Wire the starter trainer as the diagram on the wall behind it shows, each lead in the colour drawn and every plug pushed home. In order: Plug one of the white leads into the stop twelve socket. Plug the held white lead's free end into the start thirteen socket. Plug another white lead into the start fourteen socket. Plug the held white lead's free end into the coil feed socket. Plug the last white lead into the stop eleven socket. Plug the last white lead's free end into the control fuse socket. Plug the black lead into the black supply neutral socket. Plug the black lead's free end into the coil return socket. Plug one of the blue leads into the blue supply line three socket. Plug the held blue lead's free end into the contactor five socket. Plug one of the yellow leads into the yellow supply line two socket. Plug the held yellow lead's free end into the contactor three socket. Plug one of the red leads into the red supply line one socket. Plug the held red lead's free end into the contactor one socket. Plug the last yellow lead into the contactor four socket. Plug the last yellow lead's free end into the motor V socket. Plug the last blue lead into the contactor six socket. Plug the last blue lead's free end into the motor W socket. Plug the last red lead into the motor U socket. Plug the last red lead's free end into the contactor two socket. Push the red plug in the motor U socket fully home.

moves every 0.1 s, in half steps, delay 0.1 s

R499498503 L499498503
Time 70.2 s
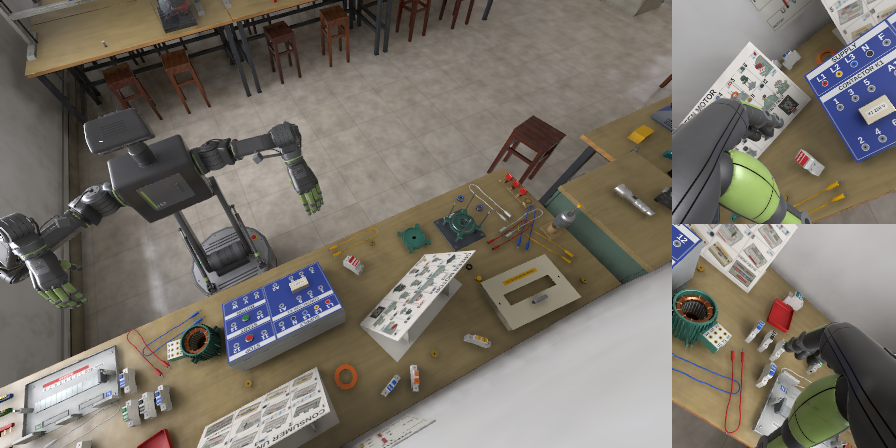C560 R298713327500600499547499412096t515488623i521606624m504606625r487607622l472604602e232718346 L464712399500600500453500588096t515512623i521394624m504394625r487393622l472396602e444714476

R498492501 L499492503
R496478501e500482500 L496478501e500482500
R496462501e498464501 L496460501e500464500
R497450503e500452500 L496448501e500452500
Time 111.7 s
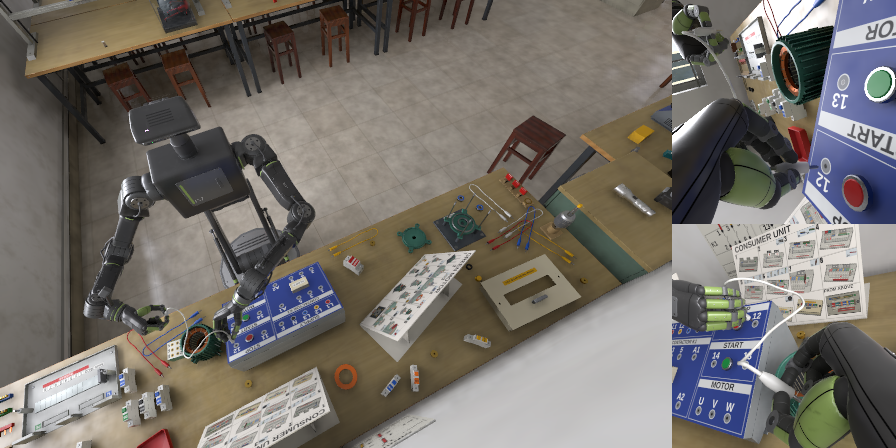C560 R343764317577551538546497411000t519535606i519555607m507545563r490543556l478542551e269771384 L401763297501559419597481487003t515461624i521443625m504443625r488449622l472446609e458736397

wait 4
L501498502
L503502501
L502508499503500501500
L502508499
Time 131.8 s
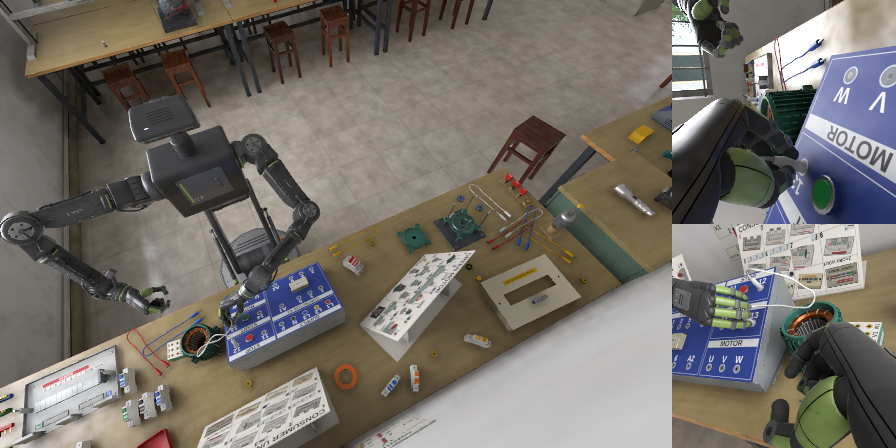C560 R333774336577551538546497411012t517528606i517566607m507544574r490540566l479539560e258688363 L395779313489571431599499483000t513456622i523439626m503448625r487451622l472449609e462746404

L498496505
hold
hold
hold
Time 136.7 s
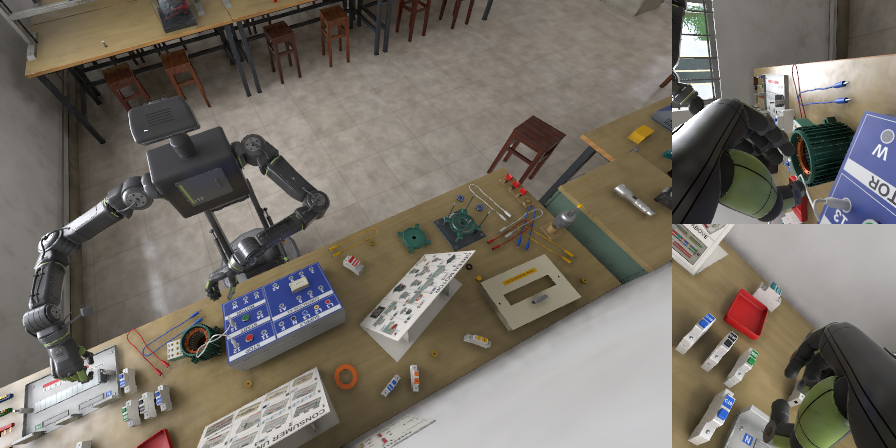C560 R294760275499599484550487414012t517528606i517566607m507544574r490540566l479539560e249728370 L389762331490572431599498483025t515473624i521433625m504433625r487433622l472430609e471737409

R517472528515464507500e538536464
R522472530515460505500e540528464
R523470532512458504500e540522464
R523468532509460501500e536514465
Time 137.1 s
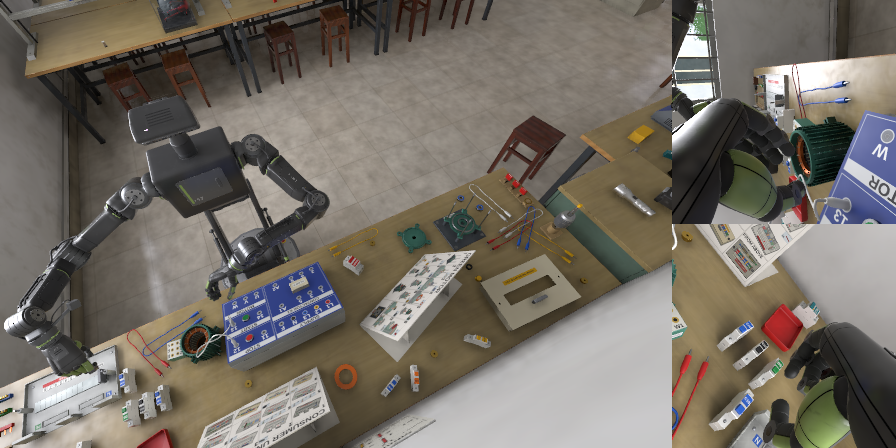C560 R298754281497600496575499434012t517528606i517566607m507544574r490540566l479539560e259737361 L389762331490572431599498483025t515473624i521433625m504433625r487433622l472430609e471737409

R522470530508462499500e535510468
R521472526506464498500e534506470
R517474523504468499500e529502476
R514478520502472499500e523500481
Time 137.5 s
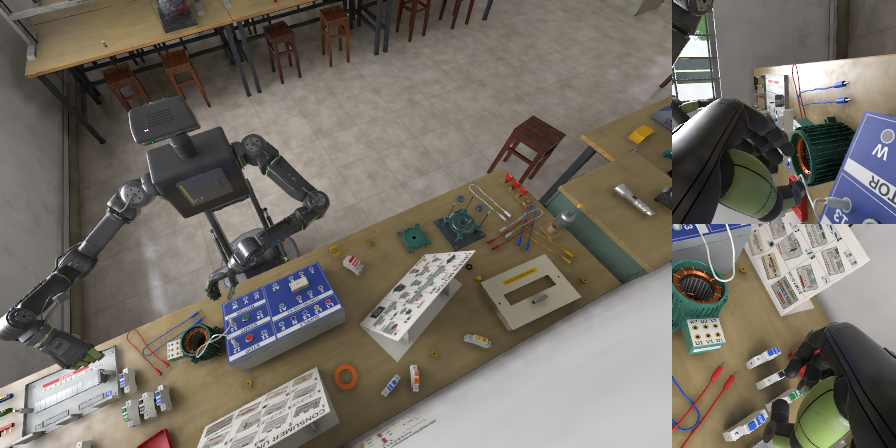C560 R302748287499600500590501456012t517528606i517566607m507544574r490540566l479539560e265739356 L389762331490572431599498483025t515473624i521433625m504433625r487433622l472430609e471737409

R511482517499478498500e516500485
R507488512499486498500e513502489
R503492507500494500500
hold
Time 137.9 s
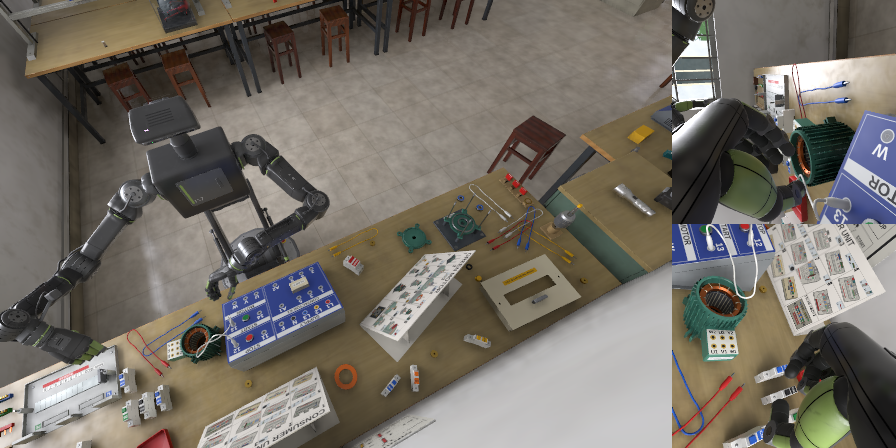C560 R304746289500600500594500466012t517528606i517566607m507544574r490540566l479539560e268739354 L389762331490572431599498483025t515473624i521433625m504433625r487433622l472430609e471737409

hold
R501496504500500500500
hold
Rt500501500i500499500 L508486505
Rt501504499i501496499m500500499r500500498l500500499 L528454511504500500500
Rt500501500i500499500m500499500r500500499 L544426515506502500500
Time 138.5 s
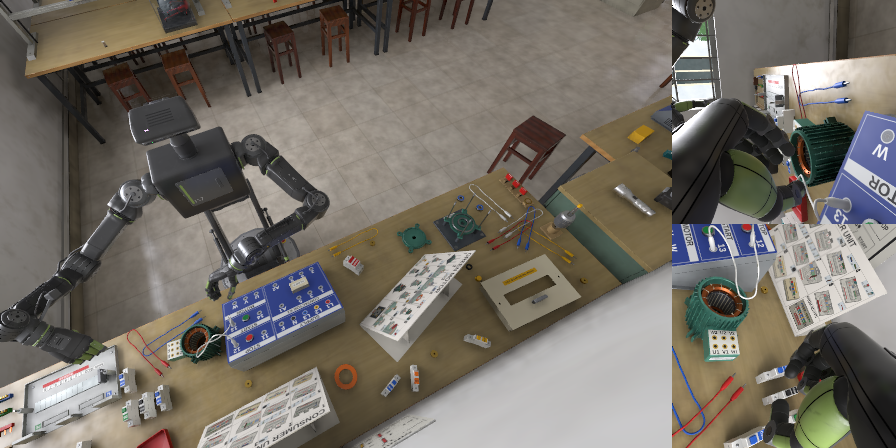C560 R304746289500600500594500467012t517528606i517566607m507544574r490540566l479539560e268739354 L390760332490572431599498483025t515473624i521433625m504433625r487433622l472430609e473735410

Rt501505498i501495498m500500498r500500498l500500498 L551416517508502499500
Rt500499500i500499500m500500501r500500501l500499500 L551418517508500499500
Rt500499501i500501501 L549418516508500499500
L549418516508502499500e517450511
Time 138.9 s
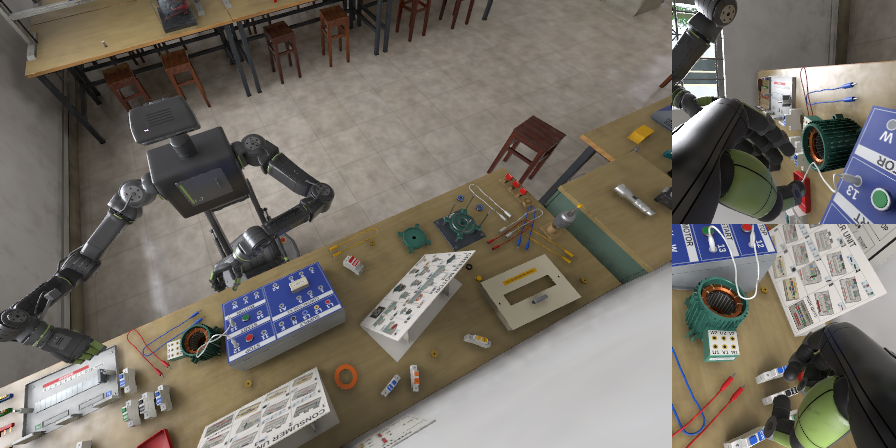C560 R304746289500600500594500467007t518531605i518562607m507544573r490540565l478539559e268739354 L401743335489576436598499483025t515473624i521433625m504433625r487433622l472430609e478726413

L549418518508502499500
L551416517508500499500
L551418517508500499500
L542430514506500500500
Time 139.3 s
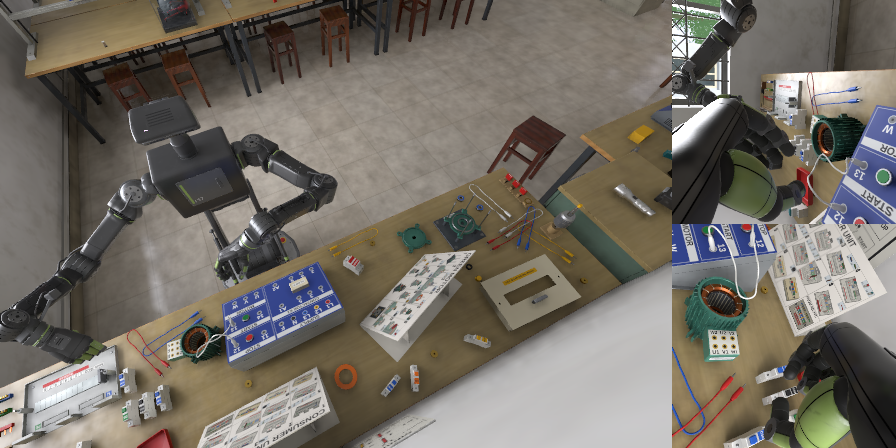C560 R304746289500600500594500467009t518530607i518565608m507544575r490540566l478539559e268739354 L412725339489580440598500482025t515473624i521433625m504433625r487433622l472430609e480716415

L523462509
L506488504
hold
hold
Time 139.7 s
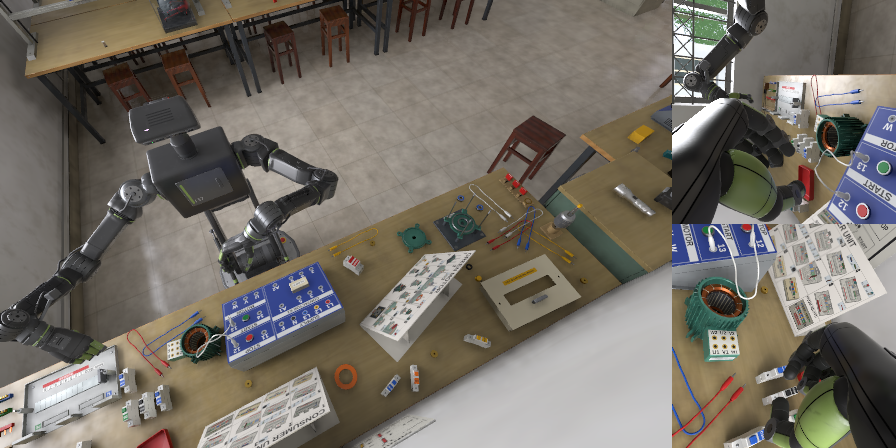C560 R304746289500600500594500467009t518530607i518565608m507544575r490540566l478538559e268739354 L416719340489581442598500481025t515473624i521433625m504433625r487433622l472430609e480713415

hold
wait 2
R502496506
hold
hold
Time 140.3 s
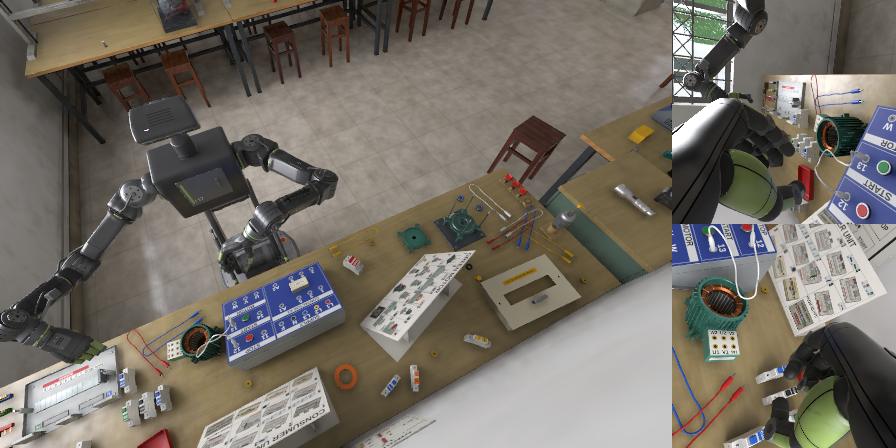C560 R304746289500600500594500467009t518530607i518565608m507544575r490540566l478538559e268739354 L415719340489581442598500481025t515473624i521433625m504433625r487433622l472430609e480713415

hold
B500501500
B500504501
B501510501
B502517502
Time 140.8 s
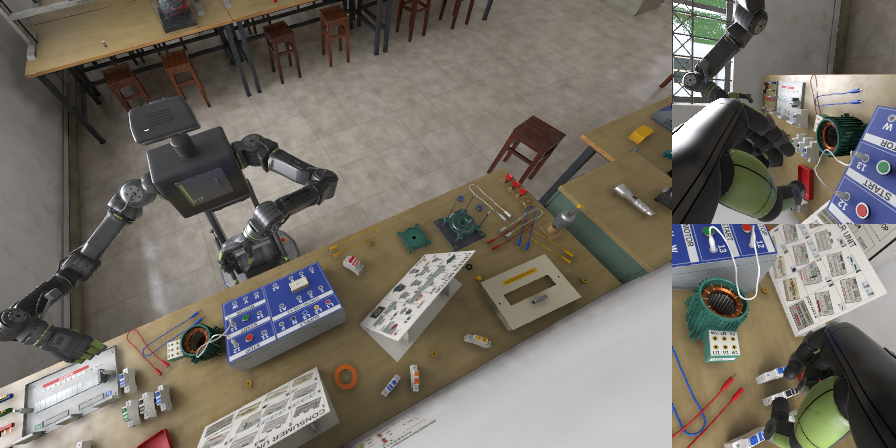C560 R305746289500600500594500467009t518530607i518565608m507544575r490540566l478539559e270739354 L416719340489581442598500482025t515473624i521433625m504433625r487433622l472430609e482713416

B502524502
B503530503
B503535504
B504540505
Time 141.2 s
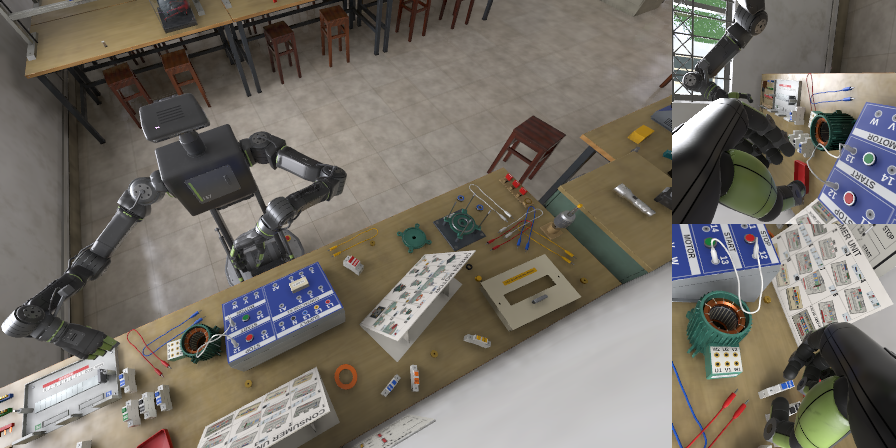C560 R317746293500600500595500467009t518530607i518565608m507544575r490540566l478538559e282739358 L428719345489581442598500482025t515473624i521433625m504433625r487433622l472430609e494714422

B504545505
B504551505
B504555506
B505559507
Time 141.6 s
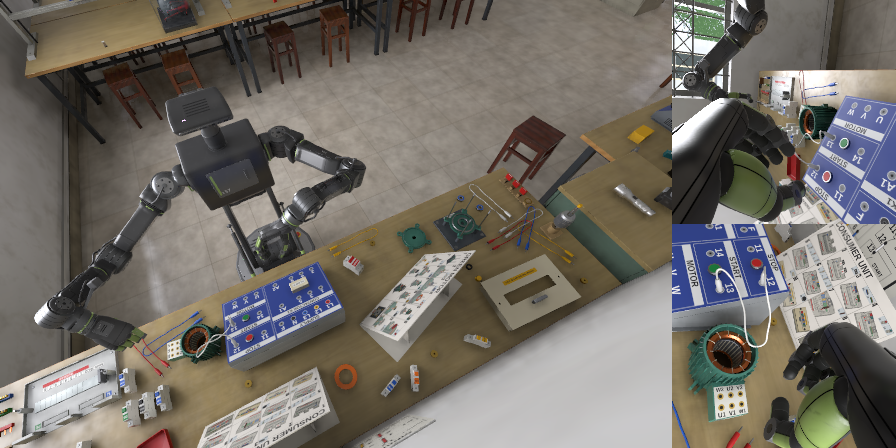C560 R338746299500600500595500469009t518530607i518565608m507544575r490540566l478538559e303739364 L448719353491581442599500484025t515473624i521433625m504433625r487433622l472430609e515713431

B506563507
R501498502 B506566507
B506568507
B506570508
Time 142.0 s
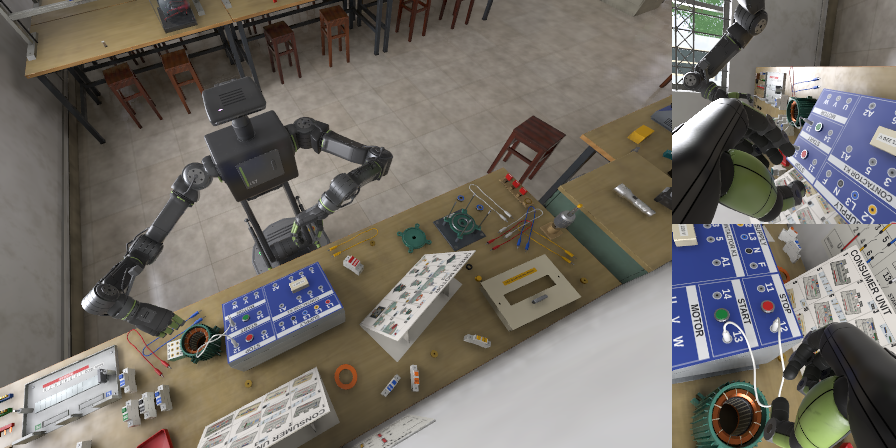C560 R367746308500600500596500471009t518530607i518565608m507544575r490540566l478538559e332739372 L476719364492581442599500486025t515473624i521433625m504433625r487433622l472430609e541713444

B506572508
B506573508
B507574508
B507574508
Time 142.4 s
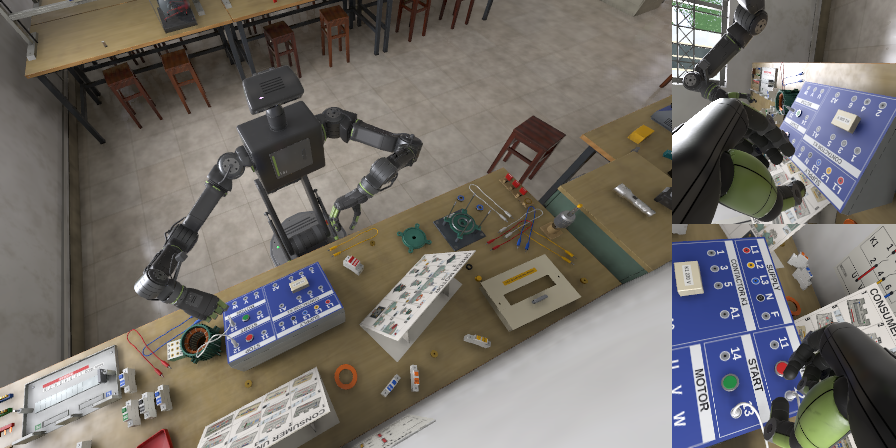C560 R399746319500600500596500473009t518530607i518565608m507544575r490540566l478538559e363739383 L507719378493581441599500488025t515473624i521433625m504433625r487433622l472430609e571713459

B506573508
B506572508
B506571508
B506568507
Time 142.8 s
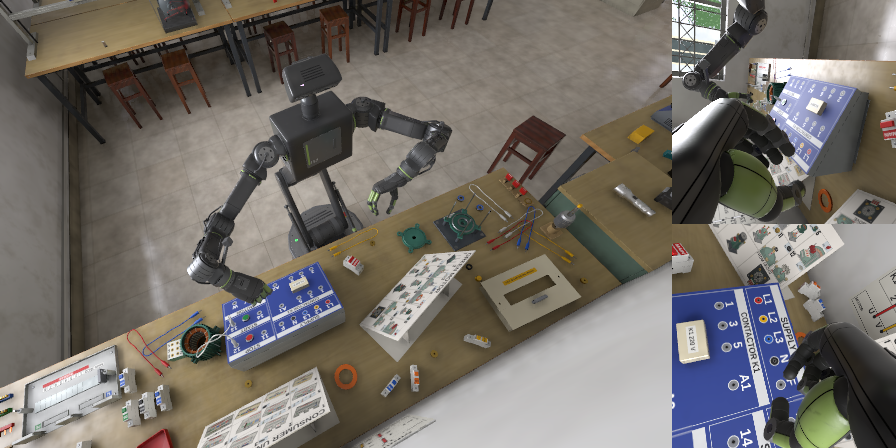C560 R432746331500600500597500475009t518530607i518565608m507544575r490540566l478538559e394739393 L538719392494581441600500491025t515473624i521433625m504433625r487433622l472430609e600713475

B506565507
B505562507
B505559506
B505555506
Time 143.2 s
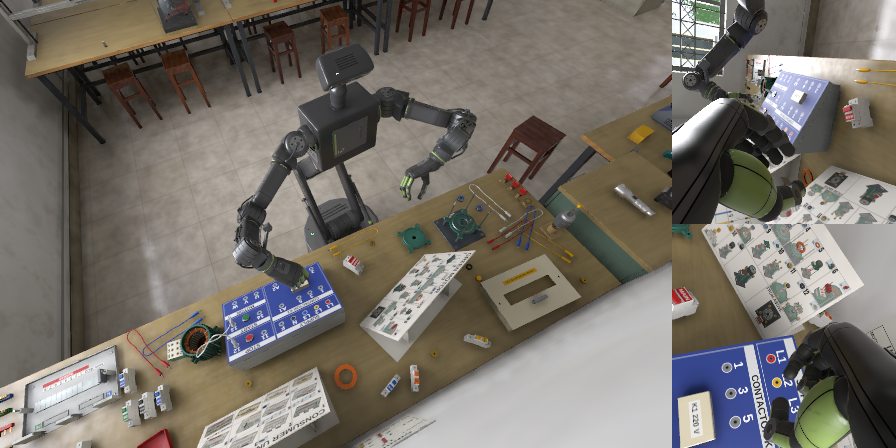C560 R461746342500600500597500477009t518530607i518565608m507544575r490540566l478538559e420739404 L566719406496581441600500493025t515473624i521433625m504433625r487433622l472430609e624713489

B505550505
B504545505
B503540504
B503535504
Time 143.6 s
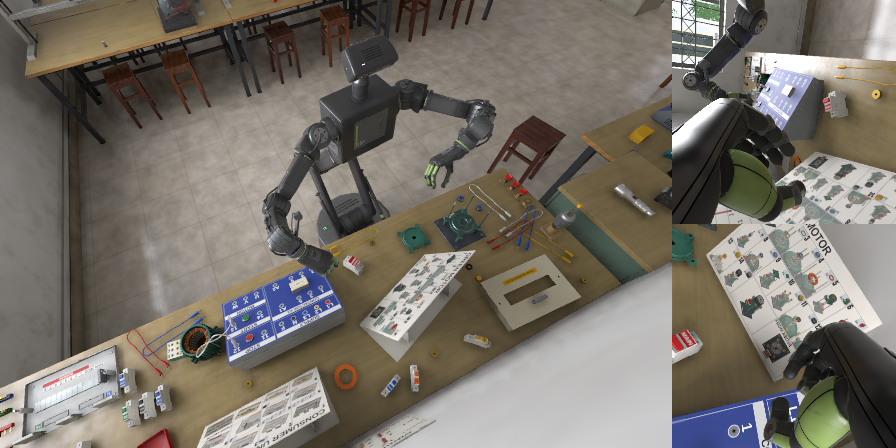C560 R482746351500600500598500479009t518530607i518565608m507544575r490540566l478538559e439739411 L586719416496581441600500494025t515473624i521433625m504433625r487433622l472430609e642713500

B503529503
B502522503
B501516502
B501510501
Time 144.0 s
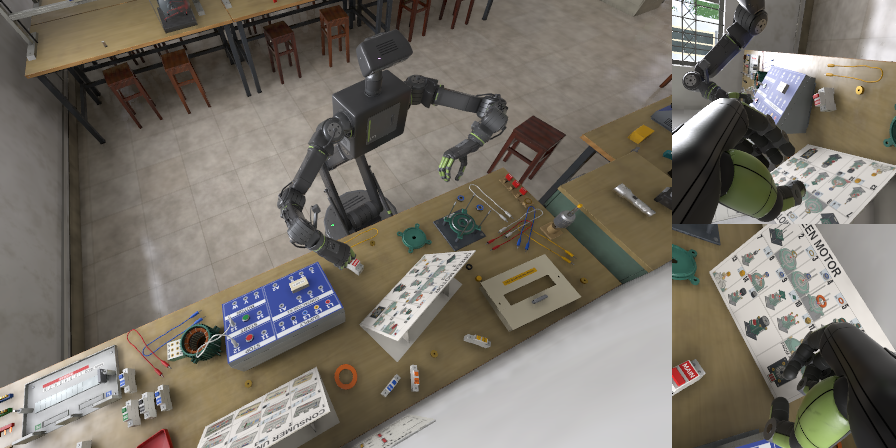C560 R494746356500600500598500480009t518530607i518565608m507544575r490540566l478538559e449739415 L598719422497581441600500495025t515473624i521433625m504433625r487433622l472430609e652713506

B501505500
B501504500
B502508501
B503514502
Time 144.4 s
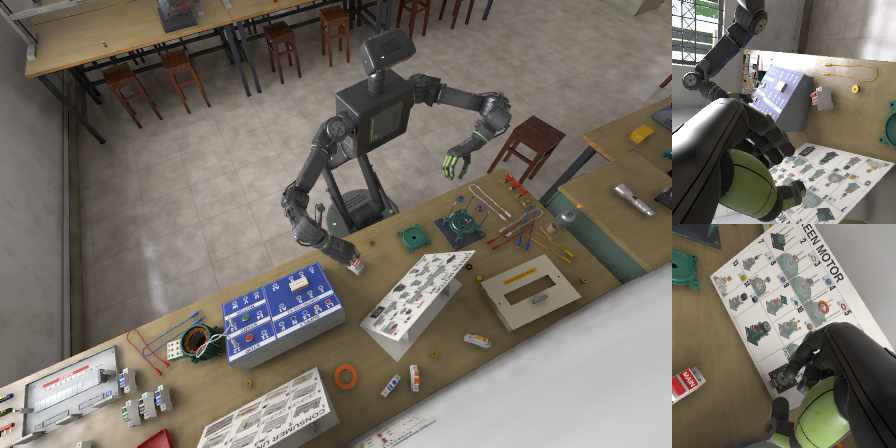C560 R496746357500600500598500480009t518530607i518565608m507544575r490540566l478538559e452739416 L599719423497581441600500495025t515473624i521433625m504433625r487433622l472430609e654713507

B505521502
B506528503
B508534503
B509538504
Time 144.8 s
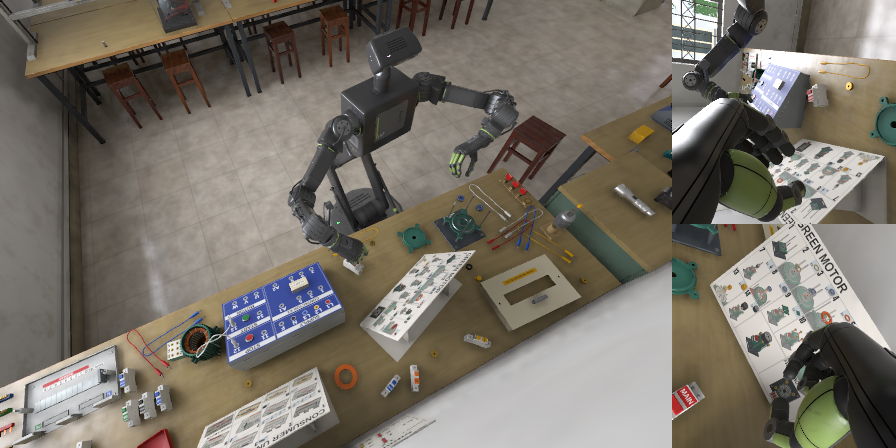C560 R507746360500600500598500481009t518530607i518565608m507544575r490540566l478538559e464739420 L610719427498581441600500496025t515473624i521433625m504433625r487433622l472430609e665714512

B510543504
B511548505
B512553506
B513557506
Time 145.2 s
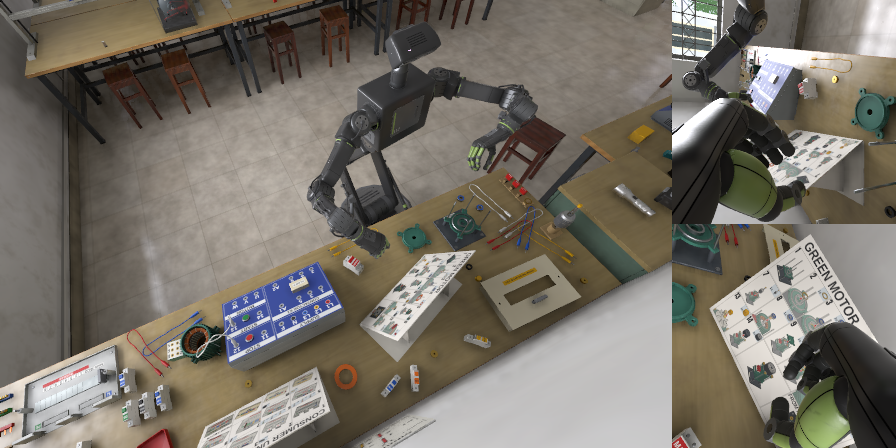C560 R527746367500600500598500482009t518530607i518565608m507544575r490540566l478538559e485739426 L629719435499581441600500497025t515473624i521433625m504433625r487433622l472430609e685713521

B514561506
B514564506
B515567507
B516569507
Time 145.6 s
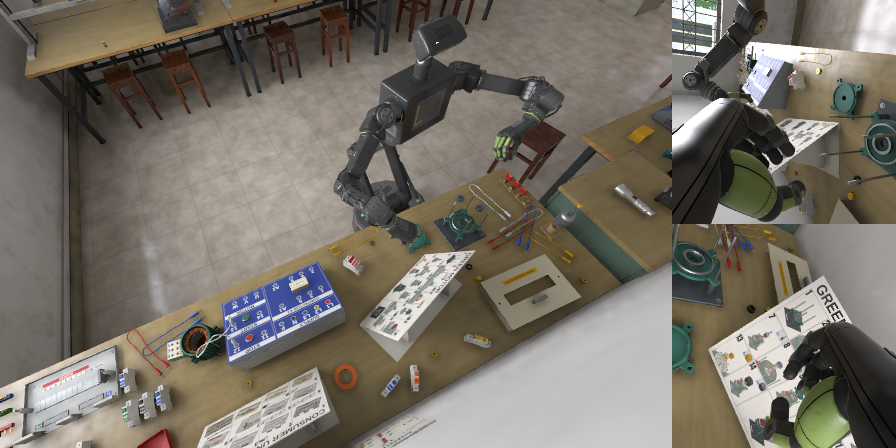C560 R556746376500600500599500484009t518530607i518565608m507544575r490540566l478538559e513739435 L657719446499581441600500499025t515473624i521433625m504433625r487433622l472430609e711713534

B516571507
B516572507
B516572508
B516572508
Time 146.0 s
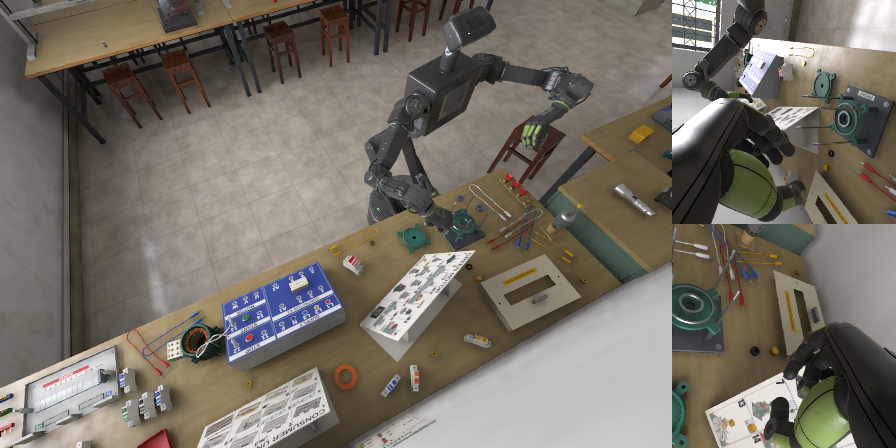C560 R589746388500600500599500486009t518530607i518565608m507544575r490540566l478538559e544739446 L688719460501581441600500502025t515473624i521433625m504433625r487433622l472430609e740713549

B516572507
B516571507
B516569507
B516567507
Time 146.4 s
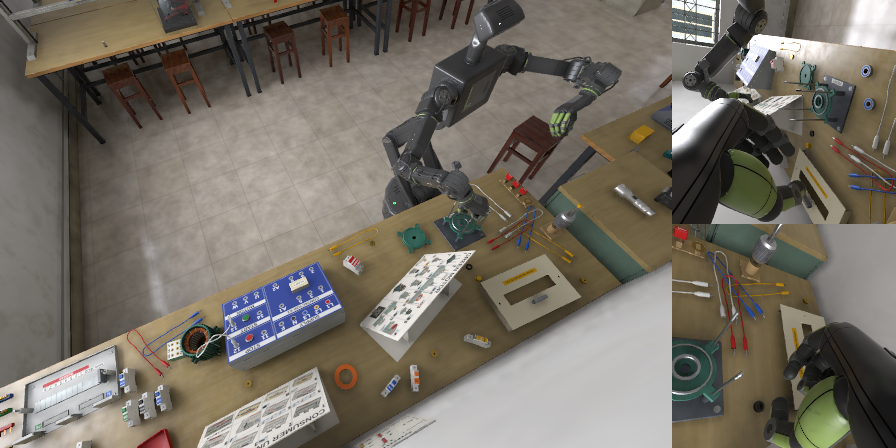C560 R621746400500600500599500488009t518530607i518565608m507544575r490540566l478538559e575739457 L719719475502581441600500504025t515473624i521433625m504433625r487433622l472430609e769713564

B515564507
B514561506
B513558506
B512554505
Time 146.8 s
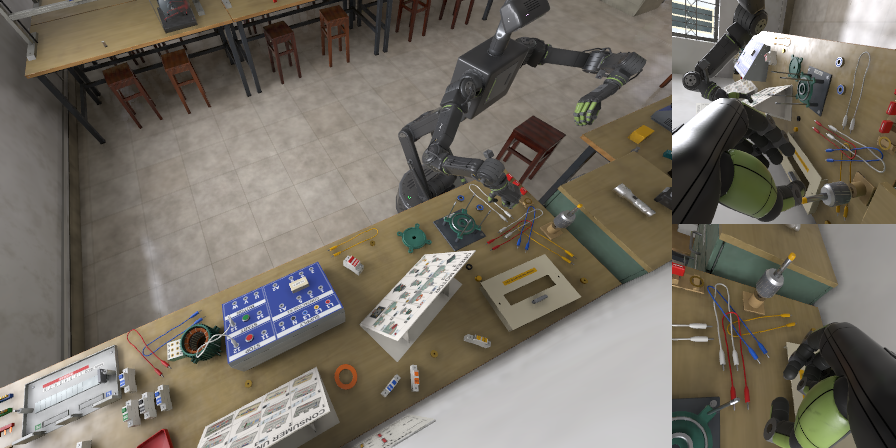C560 R650746412500600500600500490009t518530607i518565608m507544575r490540566l478538559e602739467 L746719488503581441600500506025t515473624i521433625m504433625r487433622l472430609e793713578

B511549505
B510544504
B509539504
B508534504
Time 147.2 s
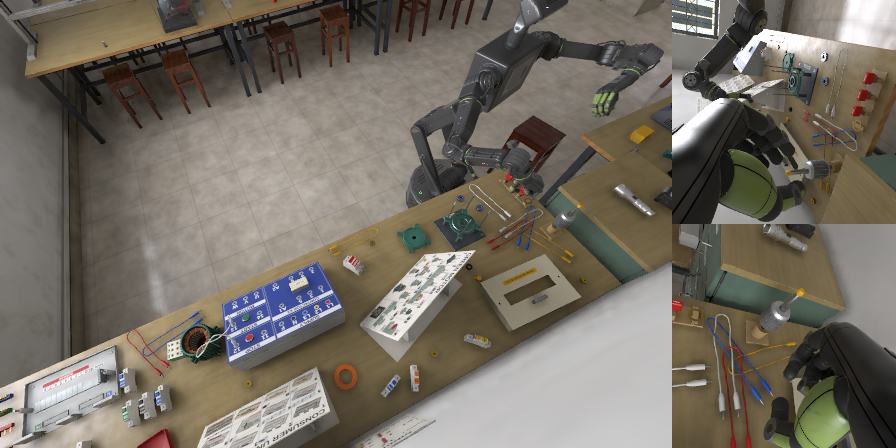C560 R671746421500600500600500492009t518530607i518565608m507544575r490540566l478538559e621739475 L766719499504581441600500507025t515473624i521433625m504433625r487433622l472430609e811713589

B506528503
B505522502
B504515501
B502509501
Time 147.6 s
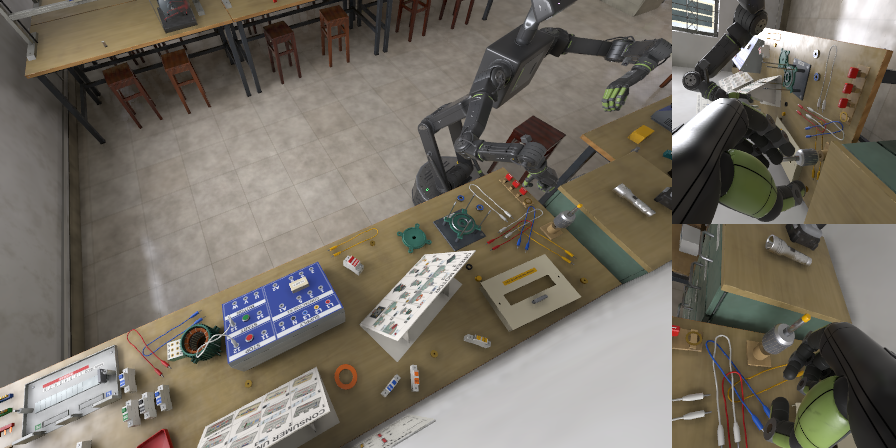C560 R683746426500600500600500492009t518530607i518565608m507544575r490540566l478538559e631739479 L777719505504581441600500508025t515473624i521433625m504433625r487433622l472430609e820713594

hold
hold
hold
hold
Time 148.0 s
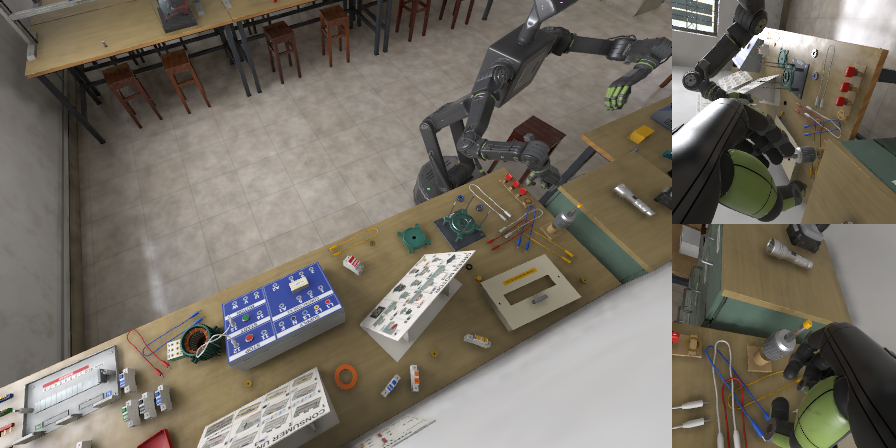C560 R684746427500600500600500493009t518530607i518565608m507544575r490540566l478538559e632739480 L778719505505581441600500508025t515473624i521433625m504433625r487433622l472430609e821713595

hold
hold
hold
hold
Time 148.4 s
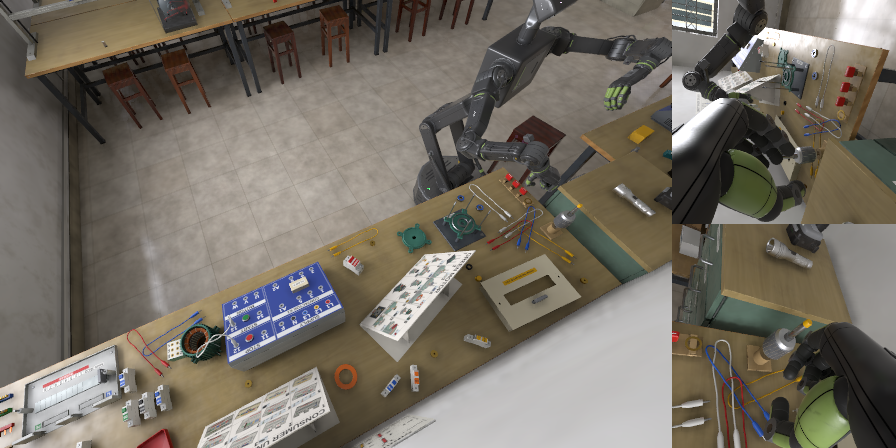C560 R684746427500600500600500493009t518530607i518565608m507544575r490540566l478538559e632739480 L778719505505581441600500508025t515473624i521433625m504433625r487433622l472430609e821713595

R499504503
R494540502
R490580502
R490602502
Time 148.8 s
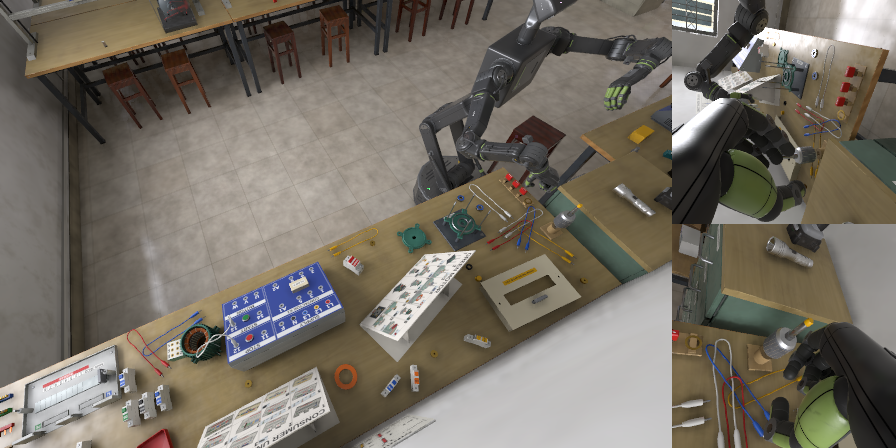C560 R683752427500600500600500493009t518530607i518565608m507544575r490540566l478538559e630743482 L778719505505581441600500508025t515473624i521433625m504433625r487433622l472430609e821713595

R490602502
R492602501
R494602500
R494602500
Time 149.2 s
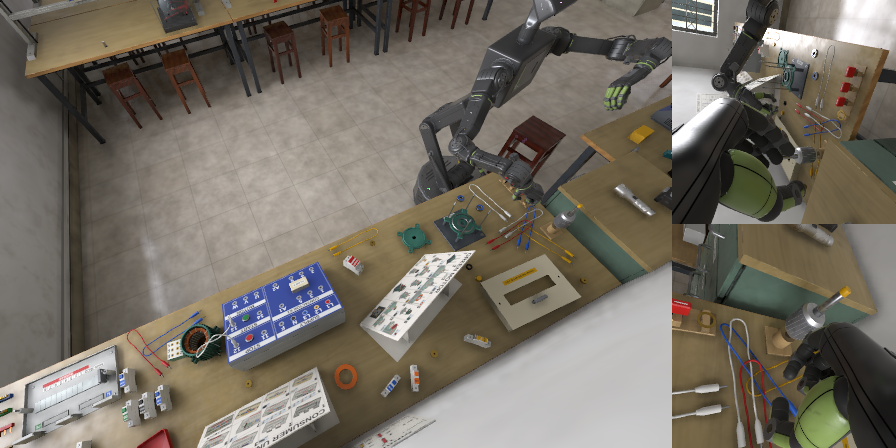C560 R681775426500600500600500493009t518530607i518565608m507544575r490540566l478538559e627752488 L778719505505581441600500508025t515473624i521433625m504433625r487433622l472430609e821713595

R496602501
R496602501
R496594501
R499558503
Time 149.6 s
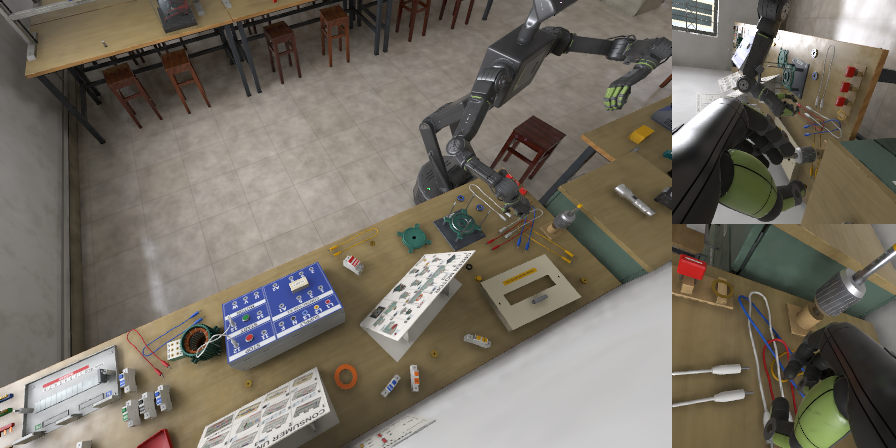C560 R680797426500600501600500493009t518530607i518565608m507544575r490540566l478538559e629759493 L778719505505581441600500508025t515473624i521433625m504433625r487433622l472430609e821713595

hold
hold
hold
hold
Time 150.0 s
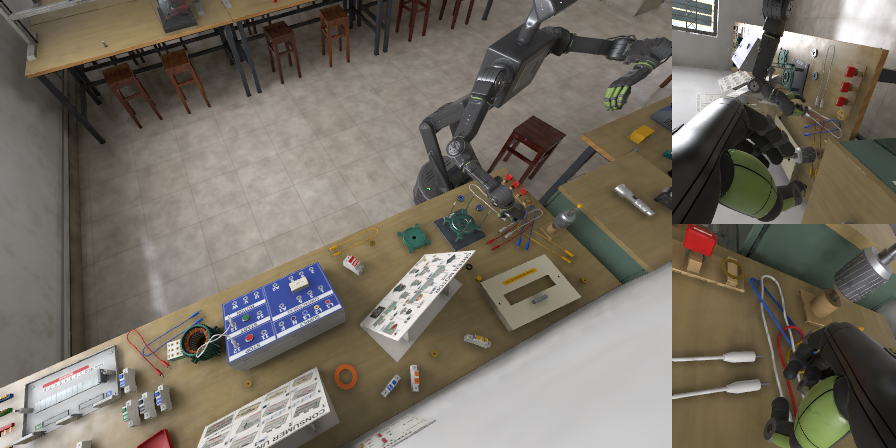C560 R680802426500600500600500493009t518530607i518565608m507544575r490540566l478538559e629760493 L778719505505581441600500508025t515473624i521433625m504433625r487433622l472430609e821713595

hold
hold
R500496500
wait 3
R505522524
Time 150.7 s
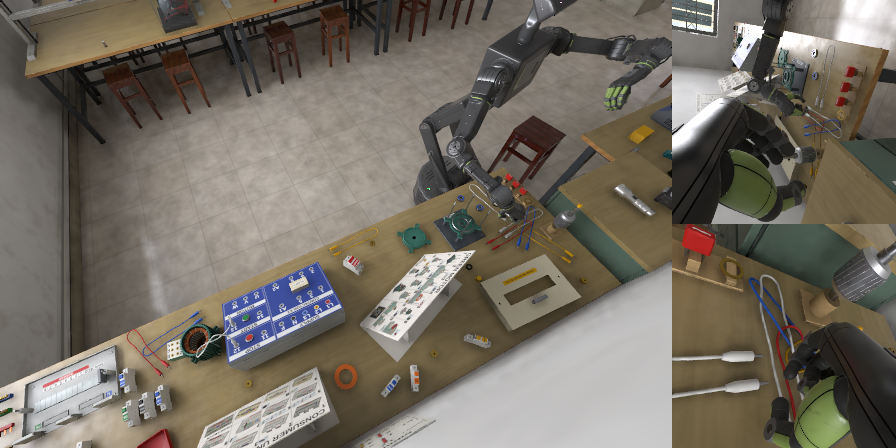C560 R680802426500600500600500493009t518530607i518565608m507544575r490540566l478538559e629760493 L778719505505581441600500508025t515473624i521433625m504433625r487433622l472430609e821713595

R507544542
R502544533
R495526510
R490516497
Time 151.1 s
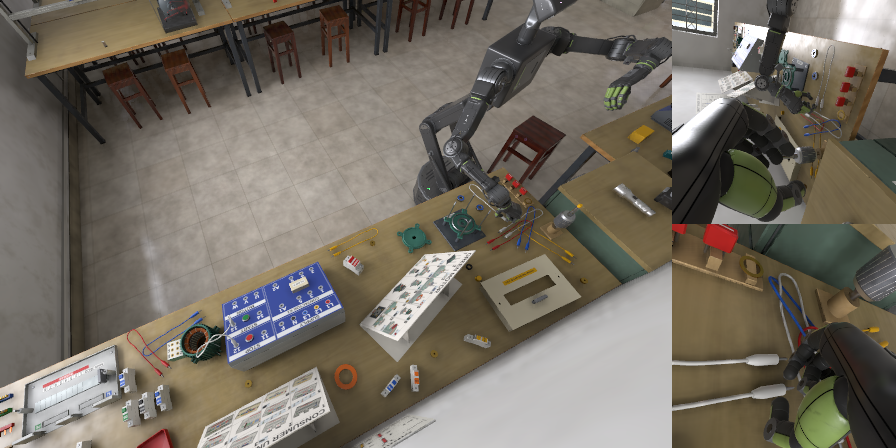C560 R680810431500600500600500493009t518530607i518565608m507544575r490540566l478538559e627764498 L778719505505581441600500508025t515473624i521433625m504433625r487433622l472430609e821713595

R489514493
R486514492
R485516495
R493508498
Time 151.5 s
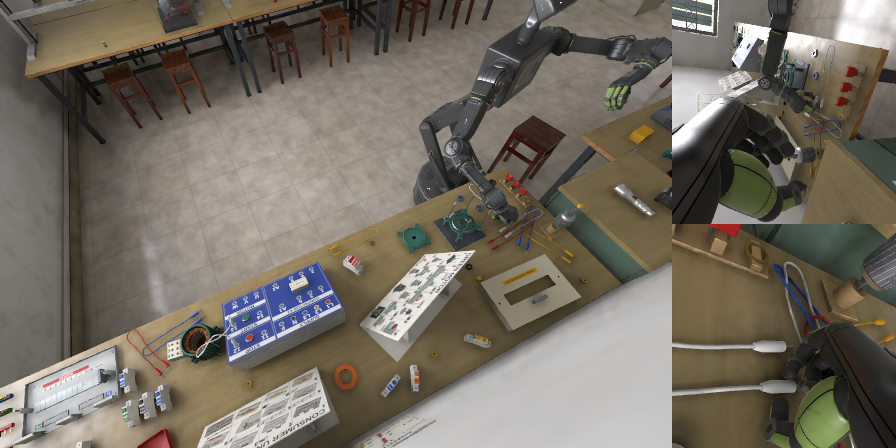C560 R678814430500600500600500493009t518530606i518565608m507544575r490540566l478538559e628764497 L778719505505581441600500508025t515473624i521433625m504433625r487433622l472430609e821713595

R496504501
Rt499498501
hold
Rt499504501i500496501
hold
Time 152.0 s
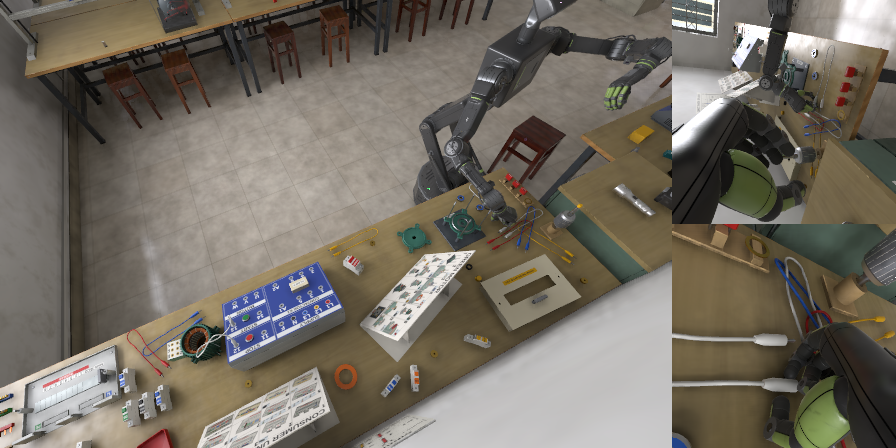C560 R678814430501600500600499493009t518530606i518565607m507544575r490540566l478538559e628764497 L778719505505581441600500508025t515473624i521433625m504433625r487433622l472430609e821713595

Ri500496501
Rt500502500i500495500
hold
Rt500497500i500499500
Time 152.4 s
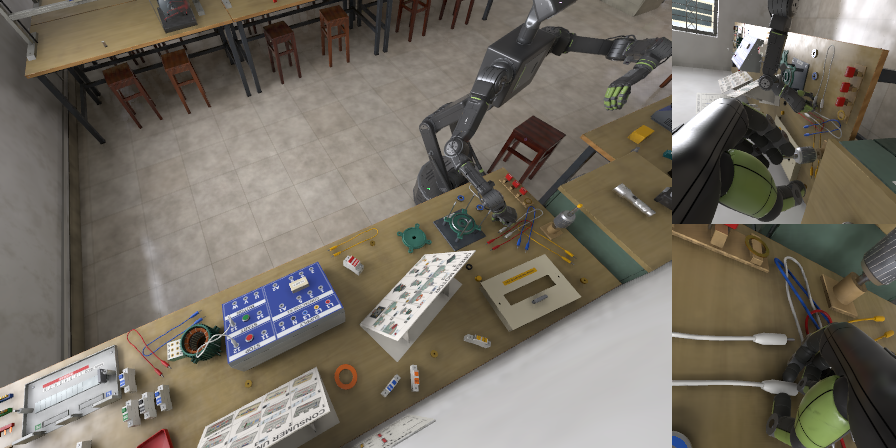C560 R677814429500600500600500493002t517534606i518560607m507544575r490540566l478538559e628764497 L778719505505581441600500508025t515473624i521433625m504433625r487433622l472430609e821713594

Rt500500499i500499499m500500499r500500499l501501500
Rt501503498i501497498m500500497r500500497l501501498
Rt501504498i501496498
Rm500500497r500500497l501500497
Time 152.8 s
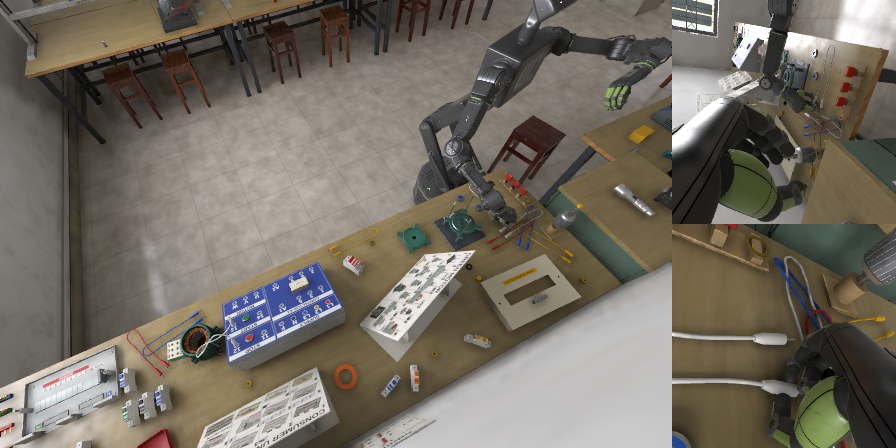C560 R677814429500600500600500493002t518535605i519558606m507544573r490540564l479539558e628764497 L778719505505581441600500508025t515473624i521433625m504433625r487433622l472430609e821713595

Rt500504499i500496500m500500497r500500497
Rm500500497r500500497l500500498
Rm500500497r500500497l500500498
R499500503t501506498i501495498m500500497r500500497l500500498
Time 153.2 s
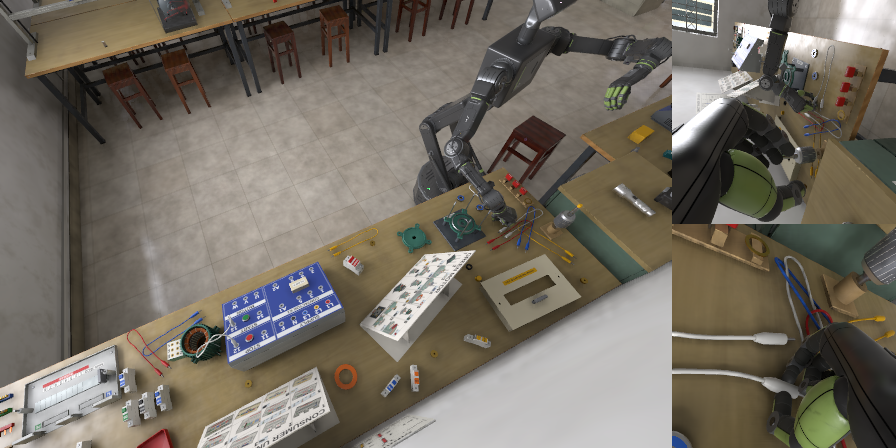C560 R677814429501600500600499493000t518535605i519557606m507544569r490540561l479539555e628764497 L778719505505581441600500508025t515473624i521433625m504433625r487433622l472430609e821713595

R499482503501502502500t501509496i502492496m500500497l500501498
R498456501502504499500m500500497r500501498l500501498
R500424500505508496500t501509496i502491496m500500497r500501498l500501498
R501400502509512496500i501491496
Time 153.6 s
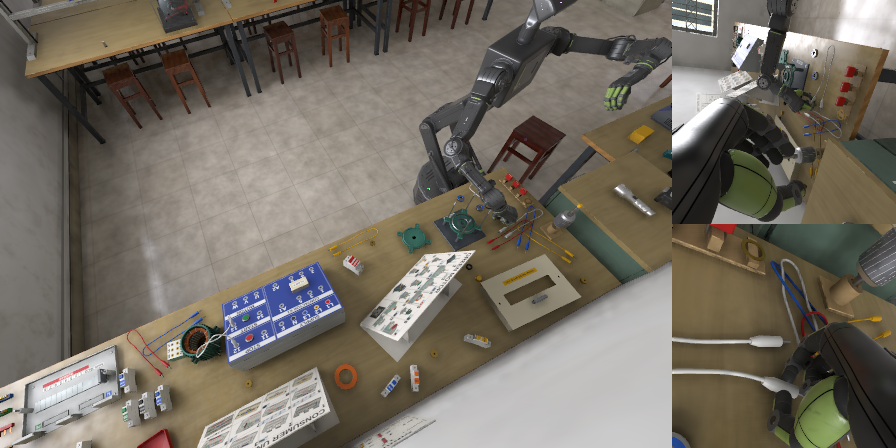C560 R677808429501600501600499491000t518536605i520557607m507544565r490541558l479540553e626761497 L778719505505581441600500508025t515473624i521433625m504433625r487433622l472430609e821713595

R499382503511516496500m500501498r499501499l500501499
R499372503513518495500t501510496i500490495r499501499
R499368503517520494500
R499366503517522494500
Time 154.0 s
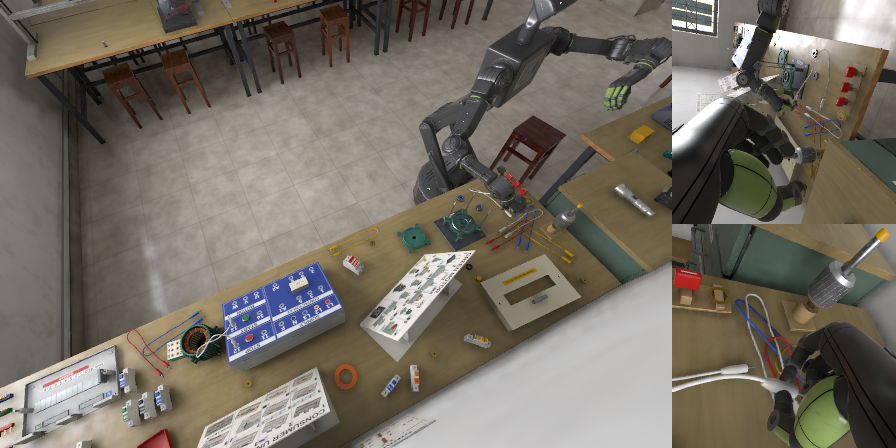C560 R677783429505599509598498478000t518536605i519557607m507545563r490542557l478541551e623753492 L778719505505581441600500508025t515473624i521433625m504433625r487433622l472430609e821713595

R499366503514524492500r500502499
R501366504514524492500
R501366504516524492500
R502368506516526492500
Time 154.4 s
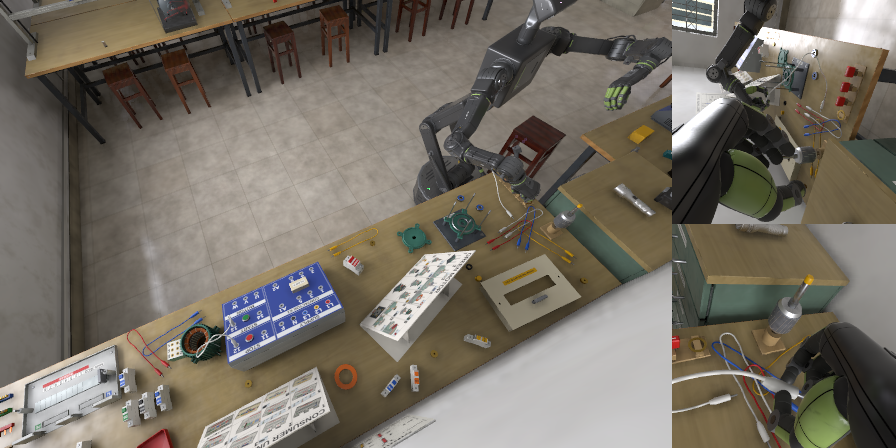C560 R677758429511598517593496463000t518536606i519557607m507545563r490543556l478541551e622746488 L778719505505581441600500508025t515473624i521433625m504433625r487433622l472430609e821713595

R503368507515528490500
R505368509515528488500e504440477
R511368511515528488500e503434480
R515370516514530486500
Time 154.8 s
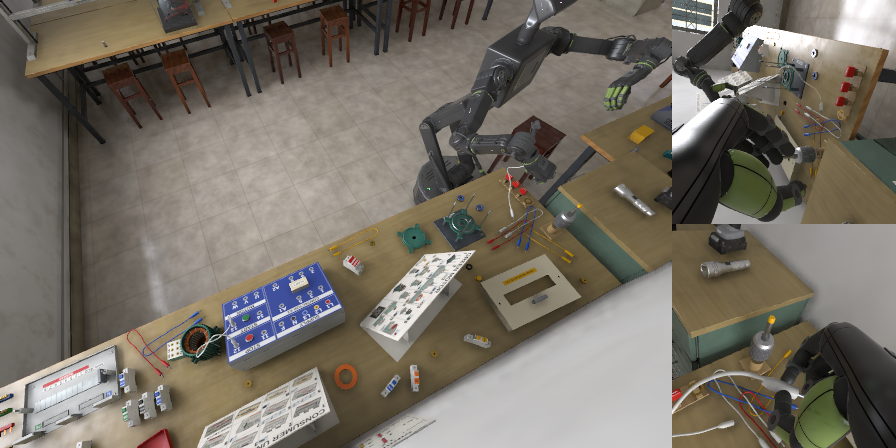C560 R679730430522594525583495444000t518536606i519557607m507545563r490543556l478541551e624733482 L778719505505581441600500508025t515473624i521433625m504433625r487433622l472430609e821713595

R522372519514532482500e514446482
R530376523516534479500e519450482
R539382530516534479500e525456482
R550388537517534477500e537466480
